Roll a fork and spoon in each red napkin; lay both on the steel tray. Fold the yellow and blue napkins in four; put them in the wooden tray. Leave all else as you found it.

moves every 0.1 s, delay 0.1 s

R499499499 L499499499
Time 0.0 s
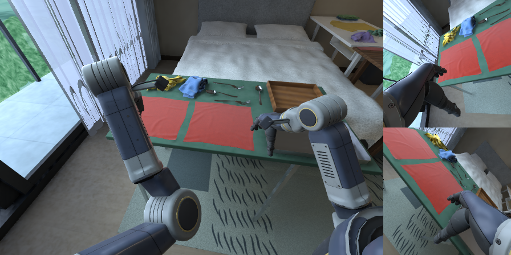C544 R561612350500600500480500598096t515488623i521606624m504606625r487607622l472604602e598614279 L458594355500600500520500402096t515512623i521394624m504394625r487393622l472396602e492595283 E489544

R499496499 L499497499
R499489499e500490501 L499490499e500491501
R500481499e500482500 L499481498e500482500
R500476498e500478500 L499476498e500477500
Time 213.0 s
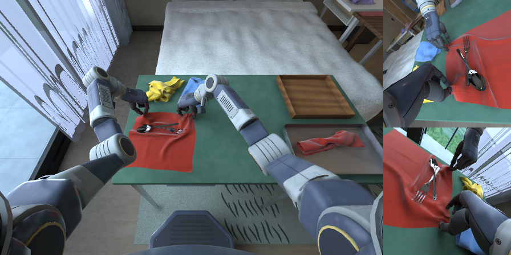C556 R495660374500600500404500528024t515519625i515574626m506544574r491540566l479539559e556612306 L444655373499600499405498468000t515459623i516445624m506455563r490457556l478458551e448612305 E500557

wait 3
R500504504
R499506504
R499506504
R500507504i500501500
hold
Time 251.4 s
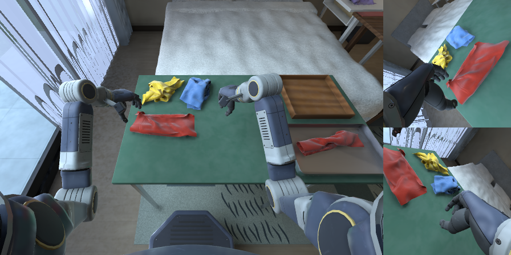C555 R537632360499600500460500592015t515526625i515568625m507544574r490540566l479539560e567628282 L444637358500600501461501408066t515493624i521413625m504413625r488412622l472410609e428628273 E500557

R533500498499510499500 L534512499500485500500
R533500498500511499500 L532514499500485500500
R531500498500510500500 L529516499500486499500
R528501498500508500500 L524519499500489499500
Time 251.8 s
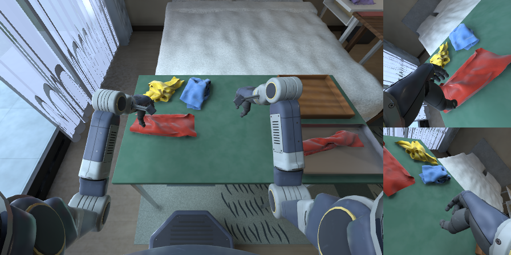C555 R551632359500600500475500597015t515526625i515568625m507544574r490540566l479539560e568629278 L458642356500600501483501401066t515493624i521413625m504413625r488412622l472410609e435631270 E500557

R523501498500506500500 L517521500500493500500
R517501499499505500500 L511519501500495500500
R512502500499503499500 L507515501500497500500
L504510501
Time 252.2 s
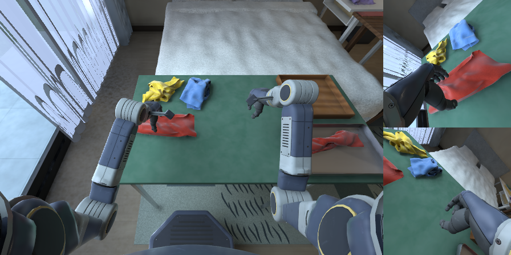C555 R561631357499600500484500599015t515526625i515568625m507544574r490540566l479539560e569629277 L465649356500600501494501400066t515493624i521413625m504413625r488412622l472410609e438632267 E500557

R501502502500500500500
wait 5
R499501502
hold
hold
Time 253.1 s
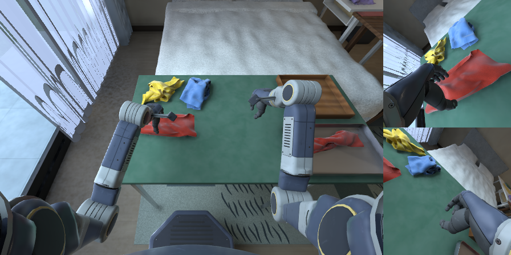C555 R561631357500600500484500599015t515526625i515568625m507544574r490540566l479539560e569629277 L465650356500600501494501400066t515493624i521413625m504413625r488412622l472410609e438632267 E500557

hold
L501505503
L501507503
L501510502
L500512502
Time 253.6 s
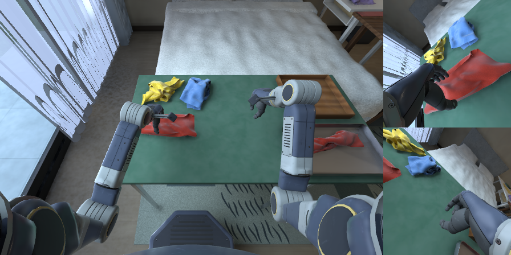C555 R561631357500600500484500599015t515526625i515568625m507544574r490540566l479539560e569629277 L465652356500600501494501400066t515493624i521413625m504413625r488412622l472410609e438632266 E500557

L500515502
L501516503499500500500
L501515503
L501512503
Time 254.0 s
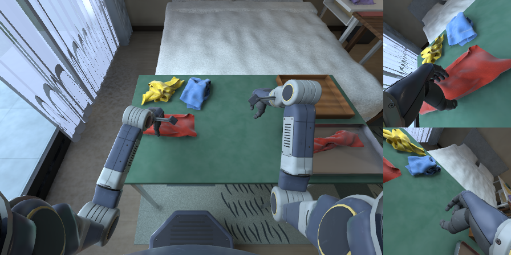C555 R561631357500600500484500599015t515526625i515568625m507544574r490540566l479539560e569629277 L465658356500600500494500400066t515493624i521413625m504413625r488412622l472410609e439633265 E500557

L500511502
L500508502
L501505502
hold
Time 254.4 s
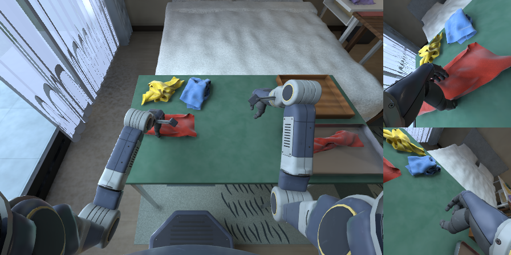C555 R561631357500600500484500599015t515526625i515568625m507544574r490540566l479539560e569629277 L465660356500600500494500400066t515493624i521413625m504413625r488412622l472410609e439633264 E500557

hold
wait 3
L500503501
hold
L501503502
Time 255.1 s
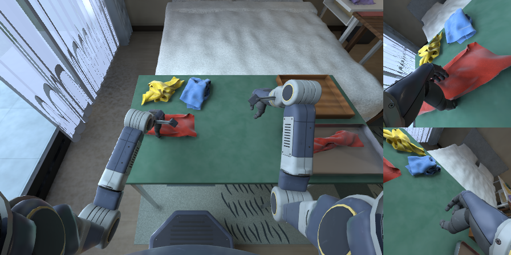C555 R561631357500600500484500599015t515526625i515568625m507544574r490540566l479539560e569629277 L465661356500600500494500400066t515493624i521413625m504413625r488412622l472410609e439633264 E500557

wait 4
L500503502
L500504502
hold
L501505501
hold
hold
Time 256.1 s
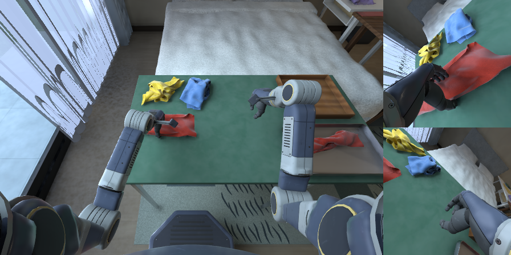C555 R561631357500600500484500599015t515526625i515568625m507544574r490540566l479539560e569629277 L465661356500600501494501400066t515493624i521413625m504412625r488412622l472410609e440633263 E500557

L500504502t500501500
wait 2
Lt500495500i500505500m500505500r500505500l500506500
L501504502
Lt500495500i500505500m500505500r500505500l500505500
Lt500495500i500505500m500505500r499505500l500505500
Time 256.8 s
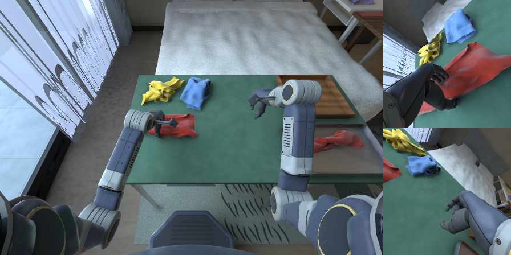C555 R561631357500600500484500599015t515526625i515568625m507544574r490540566l479539560e569629277 L465661356500600501494501400059t515491624i521417625m504417625r488416622l472416609e439633264 E500557

R500502503 Lt500495500i500505500m500505500r499505500l500506500
L501503502i500505500m500505500r500505500l500505500
Lt500495500i500505500m500504500r500505500l500505500
Lt500496500i500505500m500504500r500505500l500505500
